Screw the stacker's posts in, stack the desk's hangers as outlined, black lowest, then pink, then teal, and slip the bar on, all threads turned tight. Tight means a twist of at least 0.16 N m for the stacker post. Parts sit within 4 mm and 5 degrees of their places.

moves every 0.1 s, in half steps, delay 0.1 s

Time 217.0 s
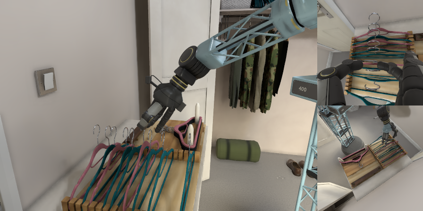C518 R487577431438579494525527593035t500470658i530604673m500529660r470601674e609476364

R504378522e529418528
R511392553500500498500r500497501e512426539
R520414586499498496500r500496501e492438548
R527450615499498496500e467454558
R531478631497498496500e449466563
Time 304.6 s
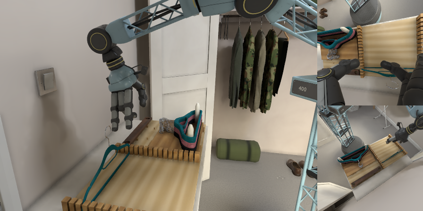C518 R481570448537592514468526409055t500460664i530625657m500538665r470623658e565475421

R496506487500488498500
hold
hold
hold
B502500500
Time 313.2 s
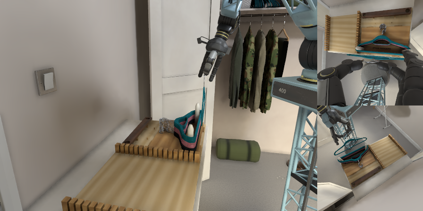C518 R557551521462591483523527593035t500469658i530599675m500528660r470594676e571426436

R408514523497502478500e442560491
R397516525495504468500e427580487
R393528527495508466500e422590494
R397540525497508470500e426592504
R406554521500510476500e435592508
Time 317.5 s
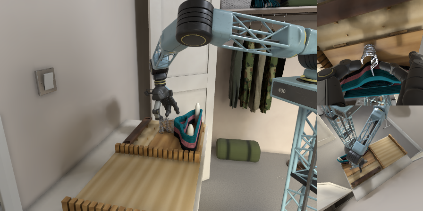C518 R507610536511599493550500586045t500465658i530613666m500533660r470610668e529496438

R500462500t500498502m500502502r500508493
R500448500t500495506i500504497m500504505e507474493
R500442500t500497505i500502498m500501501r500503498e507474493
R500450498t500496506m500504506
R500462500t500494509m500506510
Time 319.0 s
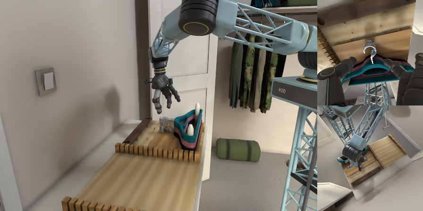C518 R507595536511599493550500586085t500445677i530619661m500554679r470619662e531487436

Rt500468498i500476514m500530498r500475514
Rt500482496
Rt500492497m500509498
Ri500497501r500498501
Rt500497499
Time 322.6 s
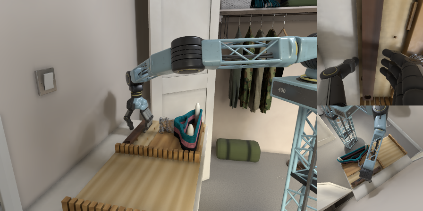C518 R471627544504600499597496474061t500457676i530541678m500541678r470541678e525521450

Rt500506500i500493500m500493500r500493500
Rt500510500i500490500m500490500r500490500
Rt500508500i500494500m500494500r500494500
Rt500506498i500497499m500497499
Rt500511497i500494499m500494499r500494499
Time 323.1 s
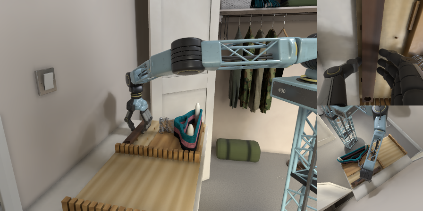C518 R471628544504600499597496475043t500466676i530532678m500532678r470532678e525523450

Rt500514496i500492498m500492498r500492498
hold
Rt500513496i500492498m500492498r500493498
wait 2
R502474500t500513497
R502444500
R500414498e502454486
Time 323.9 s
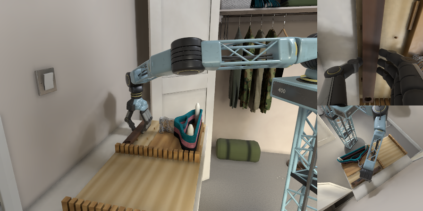C518 R471627544504600499597496475039t500468675i530530678m500530678r470531678e525521450

R504400497e502450486
R520396497e506440475
R541400491e509432466
R570422483e513436451
R594444477e515444443
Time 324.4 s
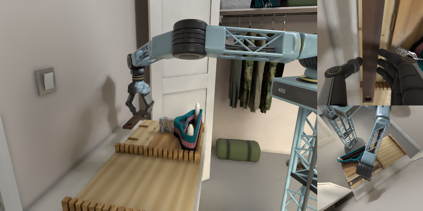C518 R476602543503600499597496475039t500468675i530530678m500530678r470531678e527506444

R609462474e517456439
R615474474e517462443
R615480474e518464449
R613482474e517468457
R609488474e516474461
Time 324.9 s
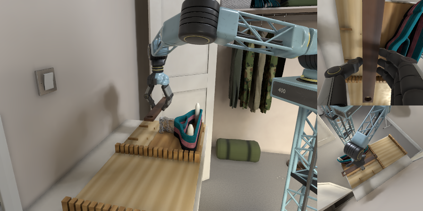C518 R503592537503600499597497475039t500468675i530530678m500530678r470531678e531494429

R605496475e515478465
R599500476e513482470
R596504477e512484474
R592504477e511488478
R588506478e509490482
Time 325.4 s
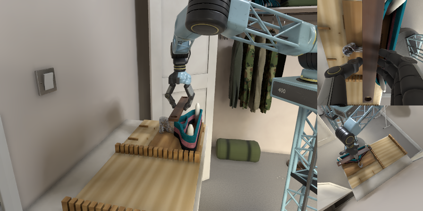C518 R530591530503600499597497475039t500468675i530530678m500530678r470531678e535487420

R570504483e506494489
R549502488e503498495
R525502494
R510502498
hold
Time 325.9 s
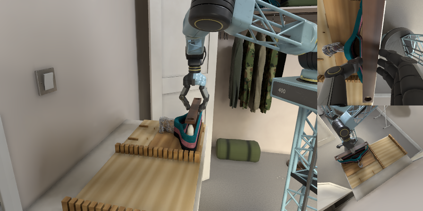C518 R546592526503600499597496475039t500468675i530530678m500530678r470531678e537485416

hold
hold
R502512500
R504526499
R504534499
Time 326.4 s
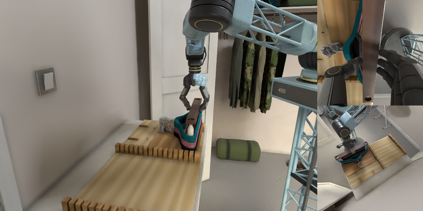C518 R546593525504600499597496475039t500468675i530530678m500530678r470531678e537486417

R502532498
R502530498e493524505
R500530500
R502534500
R502530500
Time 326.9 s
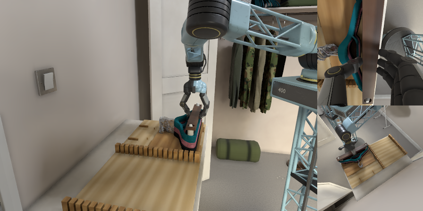C518 R547601525504600499597496475039t500468676i530530678m500530678r470530677e535491418

R502518500
hold
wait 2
R502500500t500507498i500497499m500497499r500497499
Rt500501500i500499500m500499500r500499500
Rt500499500i500501500m500501500r500501500
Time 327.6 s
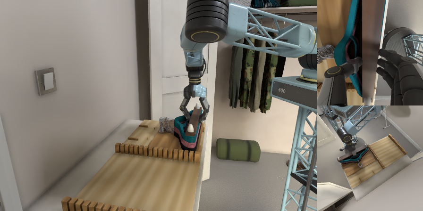C518 R547606525504600499597496475040t500467676i530530677m500530678r470530677e534493419

hold
Rt500500499i500501500m500502500r500502500
Rt500499500i500502500r500502500
Rt500497500i500504500m500503500r500503500
Rt500497500m500503500
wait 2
R498486500t500497500i500502500m500502500r500502500
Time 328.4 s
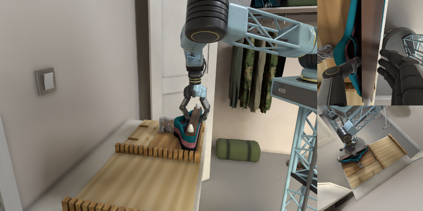C518 R547606525504600499597496475048t500463676i530535678m500534678r470534678e534493419

R498462500t500496500m500502500r500503500e507484495
R502438500t500496500i500503500m500504500r500504500e512468488
R508424497t500496500i500504500m500505500r500505500e518454487
R515416496e522446484
R525410494t500495500i500506500m500506500r500506500e524446484
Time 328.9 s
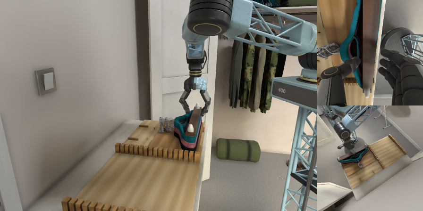C518 R547594525504600499597496475056t500459675i530538678m500538678r470538678e536486417

R535412492t500497500i500504500m500503500r500503500e526446484
R545418489t500494500i500506500m500505500r500505500e528448483
R543430489t500497500i500503500m500502500r500503500e526456484
R533446491t500495500i500505500m500505500r500505500e518468489
R519468495t500493500i500507500m500507500r500507500
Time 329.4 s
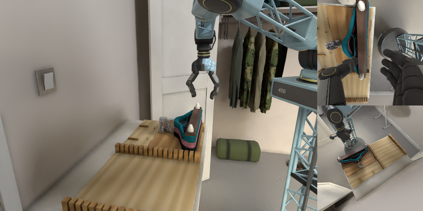C518 R556572523503600499597497475067t500453675i530545678m500544678r470544678e544472412

Rt500490500i500510500m500510500r500510500
hold
hold
hold
hold
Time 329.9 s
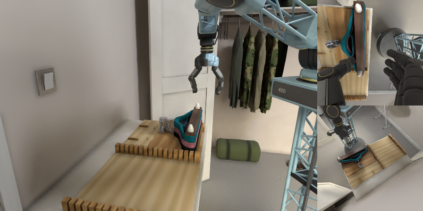C518 R559568522504600499597496475087t500444675i530555678m500554678r470555678e545470411

hold
hold
hold
hold
hold
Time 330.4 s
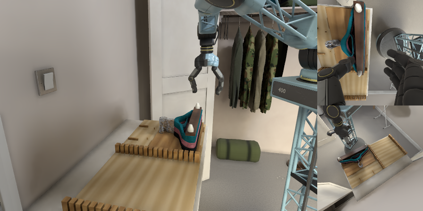C518 R559568522504600499597496475088t500443675i530555678m500555678r470555678e545470411

hold
hold
hold
hold
hold
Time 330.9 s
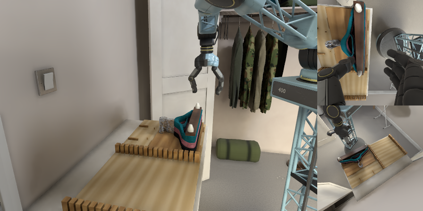C518 R559568522504600499597496475088t500443675i530555678m500555678r470555678e545470411

done
